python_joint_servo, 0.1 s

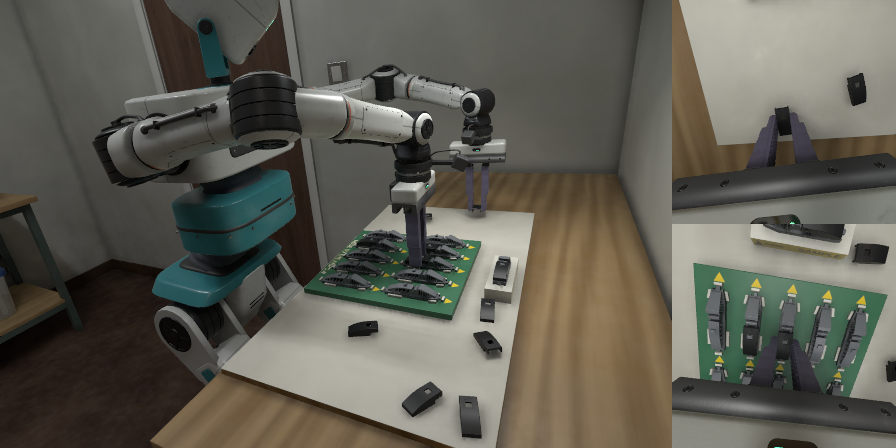R joints 101 6 -109 81 -76 74 73, 466 14 46, 0 0 -100, -4 -100 0, 21. L joints 99 48 -110 78 99 -78 -59, 540 331 44, 1 0 -100, -100 -3 -1, 20. Torso joints 303. Base. Camera 668 -684 426, -44 82 -37, 89 43 -12
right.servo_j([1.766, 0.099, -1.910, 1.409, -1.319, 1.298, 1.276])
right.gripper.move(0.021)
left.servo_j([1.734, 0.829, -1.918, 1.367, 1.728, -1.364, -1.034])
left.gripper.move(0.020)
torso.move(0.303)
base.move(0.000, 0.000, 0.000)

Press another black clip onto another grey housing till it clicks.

right.servo_j([1.741, 0.092, -1.925, 1.395, -1.329, 1.281, 1.270])
right.gripper.move(0.000)
left.servo_j([1.756, 0.822, -1.903, 1.350, 1.741, -1.408, -1.044])
left.gripper.move(0.000)
torso.move(0.302)
base.move(0.000, 0.000, 0.001)
